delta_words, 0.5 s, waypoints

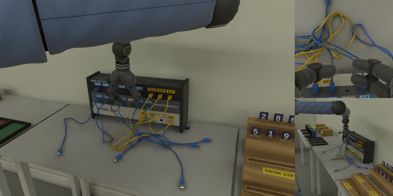R -121 459 1007, -4 99 12, -91 -9 40, 27, tips 0 -25 159, 15 24 160, -15 24 160. Base. Camera 624, -1 39 92, 100 4 0

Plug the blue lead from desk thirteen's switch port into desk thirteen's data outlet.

R right 185 up 27 near 93 tipnear 2 cw 31 tipright 1 open 1t500500500i500500500m500500501 B500500500
